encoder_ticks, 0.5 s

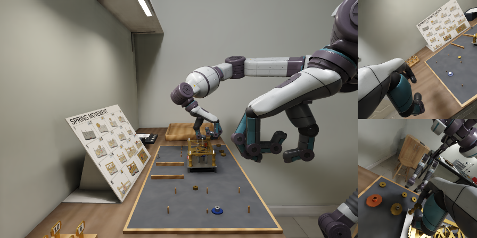R joints 124 32 -112 82 -52 94 53, 687 -146 87, 0 1 -100, -99 14 0, 7, tips 24 39 132, 27 77 134, 9 54 88. L joints 145 88 -114 118 75 -59 28, 637 474 210, 0 0 -100, -100 9 0, 19, tips 24 -31 133, 25 -86 135, 8 -54 93. Torso joints 427. Base. Camera 794 851 357, 3 -99 -16, -100 -2 -3
3459,2410,777,2985,1461,3119,2646,7,24,39,132,27,77,134,9,54,88,3693,3055,754,3389,2902,1378,2372,19,24,-31,133,25,-86,135,8,-54,93,427,0,0,2048

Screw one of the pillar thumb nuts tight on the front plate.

3461,2427,774,2989,1486,3076,2720,0,26,58,123,30,57,125,9,54,81,3693,3054,753,3390,2901,1378,2373,19,24,-31,133,26,-86,135,8,-54,93,428,0,0,2048
